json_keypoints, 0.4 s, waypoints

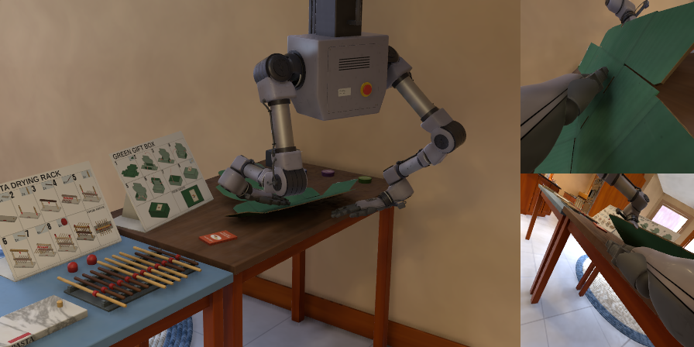R 59 -159 763, 7 41 -91, 38 83 41, 28, tips 56 104 74, 30 144 97, 5 150 106, -20 145 98, -44 122 86. L 235 120 807, 2 -24 -97, -8 97 -24, 29, tips 56 -104 74, 30 -142 99, 5 -153 102, -20 -145 98, -45 -123 84. Base. Camera -1866 1445 1707, 82 -50 -28, -52 -85 0
{"right": {"points": [50.6, -208.9, 871.6, 49.4, -179.2, 752.8, 68.0, -139.1, 772.6], "thumb": [55.8, 103.6, 74.2], "index": [30.3, 143.6, 96.6], "middle": [5.0, 150.5, 105.8], "ring": [-20.1, 144.8, 97.6], "little": [-44.2, 121.9, 85.7]}, "left": {"points": [232.7, 148.6, 923.8, 232.9, 143.7, 801.4, 236.8, 96.5, 813.0], "thumb": [55.7, -103.7, 73.9], "index": [30.1, -141.6, 99.3], "middle": [5.0, -153.1, 102.2], "ring": [-20.1, -144.6, 97.8], "little": [-44.5, -123.1, 84.5]}, "base": [0.0, 0.0, 0.000]}

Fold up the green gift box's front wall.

{"right": {"points": [50.1, -207.1, 871.0, 48.8, -177.1, 752.3, 67.4, -137.0, 772.1], "thumb": [55.6, 103.8, 74.7], "index": [30.2, 143.7, 96.4], "middle": [5.0, 153.4, 102.0], "ring": [-20.2, 144.3, 97.9], "little": [-43.9, 122.1, 85.6]}, "left": {"points": [232.0, 149.7, 875.9, 232.7, 144.4, 753.6, 236.7, 97.1, 765.4], "thumb": [55.8, -103.6, 73.8], "index": [30.2, -143.9, 96.2], "middle": [5.0, -153.3, 102.1], "ring": [-19.6, -144.1, 98.1], "little": [-44.3, -124.2, 83.6]}, "base": [-0.1, 0.0, 0.000]}
